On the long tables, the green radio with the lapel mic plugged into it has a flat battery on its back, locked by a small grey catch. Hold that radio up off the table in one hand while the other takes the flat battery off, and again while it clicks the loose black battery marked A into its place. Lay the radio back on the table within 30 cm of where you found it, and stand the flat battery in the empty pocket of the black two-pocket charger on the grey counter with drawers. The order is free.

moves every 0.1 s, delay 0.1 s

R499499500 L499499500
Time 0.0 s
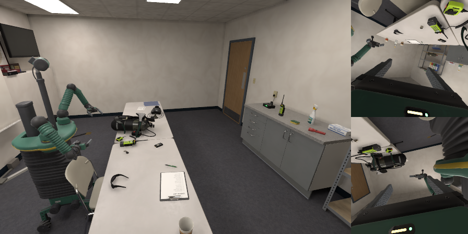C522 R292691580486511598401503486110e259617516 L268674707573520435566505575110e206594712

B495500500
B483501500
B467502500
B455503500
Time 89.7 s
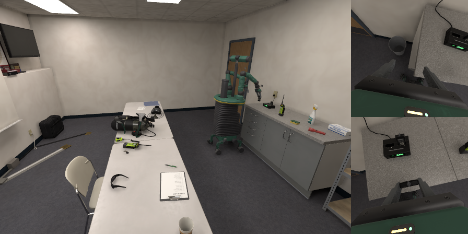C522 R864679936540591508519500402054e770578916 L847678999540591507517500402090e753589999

hold
hold
hold
hold
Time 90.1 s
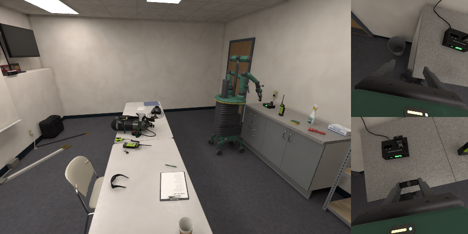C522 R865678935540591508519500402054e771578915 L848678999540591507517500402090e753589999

hold
hold
hold
hold
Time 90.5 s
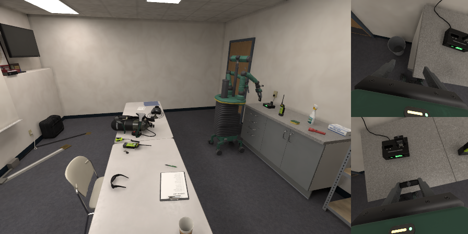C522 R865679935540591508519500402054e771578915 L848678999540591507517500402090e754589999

hold
hold
R505498504
R514498510500501500500
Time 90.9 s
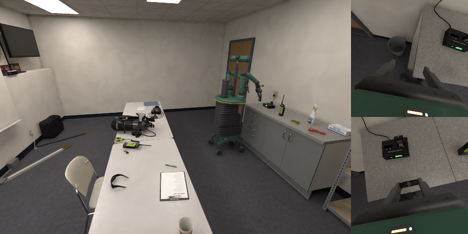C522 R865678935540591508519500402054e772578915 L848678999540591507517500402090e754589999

R526498519500502501500
R537498526500502501500
R543497532500502501500
R546497533500503501500
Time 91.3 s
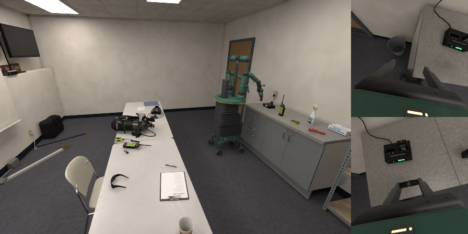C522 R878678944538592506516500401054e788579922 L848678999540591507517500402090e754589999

R546496534500503501500
R546496533500503500500
R546497533500503500500
R546498533500503500500
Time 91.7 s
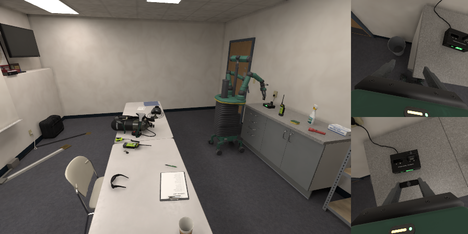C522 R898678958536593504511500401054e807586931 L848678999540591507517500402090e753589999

R546503530500502500500
R545510524501501500500
R543519517
R539524511
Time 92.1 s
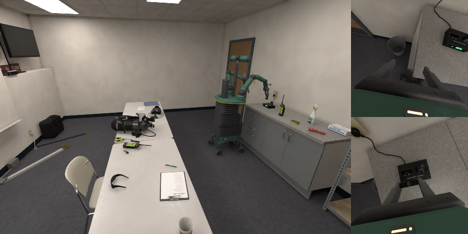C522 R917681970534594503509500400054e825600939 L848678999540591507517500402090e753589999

R529520506500500499500
R518513503
R508505501
R502500499
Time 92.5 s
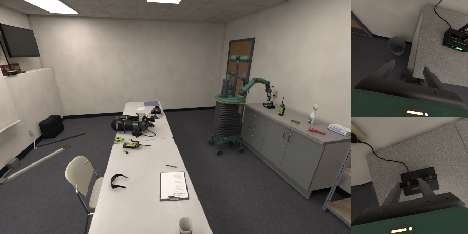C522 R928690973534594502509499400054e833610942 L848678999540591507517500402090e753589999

hold
hold
hold
R499501499
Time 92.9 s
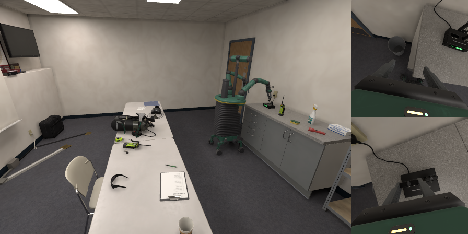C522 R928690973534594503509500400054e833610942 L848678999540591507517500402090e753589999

R498504499
R497510499
R497514499
R498515499
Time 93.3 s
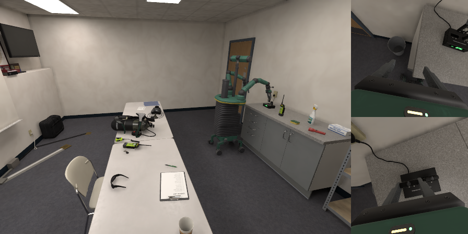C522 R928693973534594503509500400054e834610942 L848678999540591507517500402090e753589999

R498514499
R498512499501500499500
R498509499
R499507499
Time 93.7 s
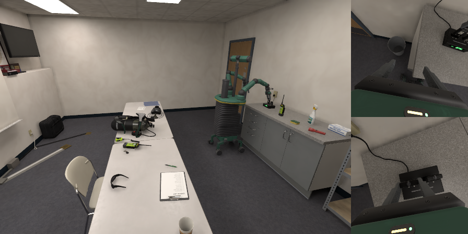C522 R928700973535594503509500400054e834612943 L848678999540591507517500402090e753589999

R499506499
R499504499
R499502499
hold
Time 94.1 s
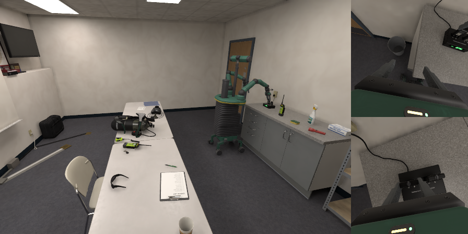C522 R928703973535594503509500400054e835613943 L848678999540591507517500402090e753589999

hold
hold
R499500499
R499502499
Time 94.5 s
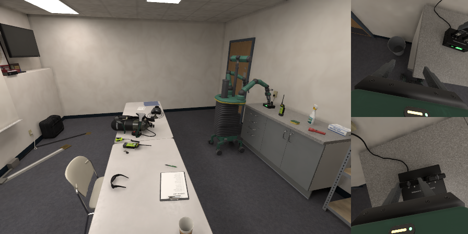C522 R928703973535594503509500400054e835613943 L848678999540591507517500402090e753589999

R499505498
R499508498
R499508499
R498507499
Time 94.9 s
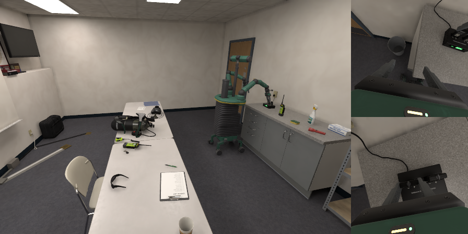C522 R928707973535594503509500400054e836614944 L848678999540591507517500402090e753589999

R498504499
R499501499
R499499499
R499499499500500500517
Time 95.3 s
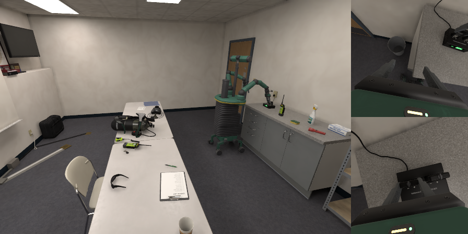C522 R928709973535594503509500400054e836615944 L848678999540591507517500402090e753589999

hold
hold
hold
hold
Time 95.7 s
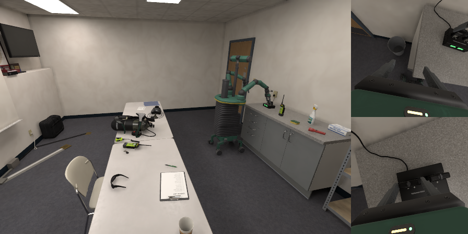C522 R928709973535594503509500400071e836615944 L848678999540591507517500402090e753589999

hold
R499497499
R499493499
R499487499
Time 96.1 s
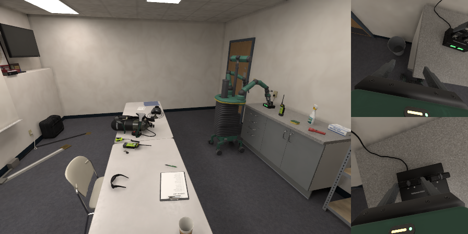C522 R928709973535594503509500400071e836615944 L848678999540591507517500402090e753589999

R499479499
R498473498
R494469498
R488469496500500500520
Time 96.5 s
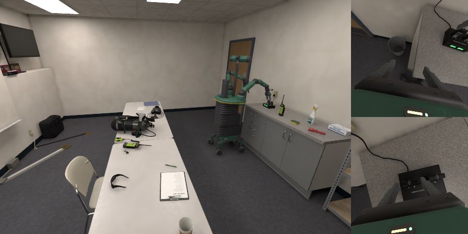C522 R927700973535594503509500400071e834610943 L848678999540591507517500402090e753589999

R477469494
R467470492
R460472491
R460476491
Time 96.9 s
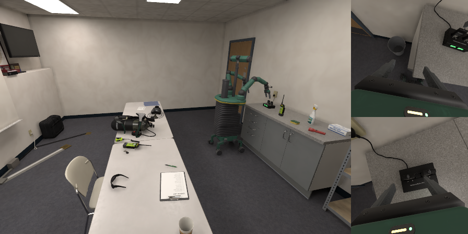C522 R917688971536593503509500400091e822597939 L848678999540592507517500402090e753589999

R468482492
R479488495
R490494497
hold
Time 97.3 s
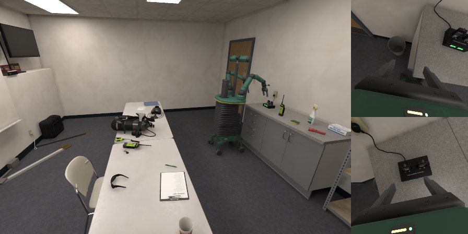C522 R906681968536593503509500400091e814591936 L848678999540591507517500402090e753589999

hold
hold
hold
hold
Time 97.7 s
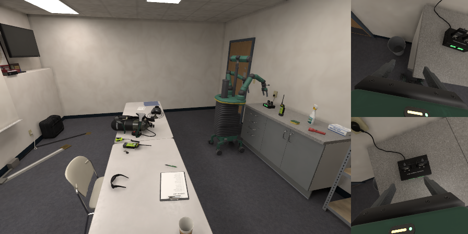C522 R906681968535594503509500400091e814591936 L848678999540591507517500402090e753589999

hold
hold
hold
hold
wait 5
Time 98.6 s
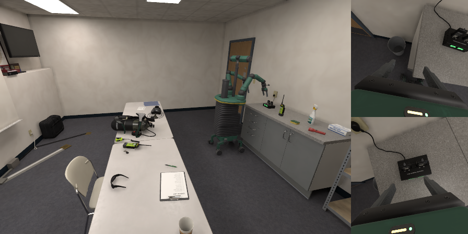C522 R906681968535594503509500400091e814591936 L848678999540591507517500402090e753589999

hold
hold
hold
hold
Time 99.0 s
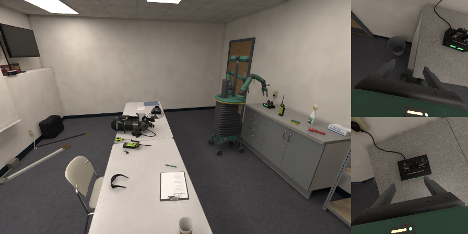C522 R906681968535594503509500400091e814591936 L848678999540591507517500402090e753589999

done
